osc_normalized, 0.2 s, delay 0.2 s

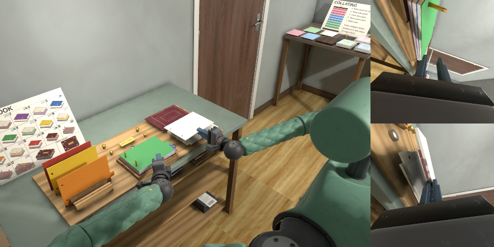R 773 -256 883, 100 -1 -1, 1 0 100, 4. L 739 27 896, 79 -60 -14, 16 -2 99, 24. Base. Camera -32 616 1733, 60 -57 -56, -70 -72 -1

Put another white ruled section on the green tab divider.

[0.006, 0.301, 0.002, 0.000, 0.000, 0.000, 0.99, 0.011, 0.119, 0.110, 0.069, 0.119, 0.195, 0.56, 0.000, 0.000, 0.000]
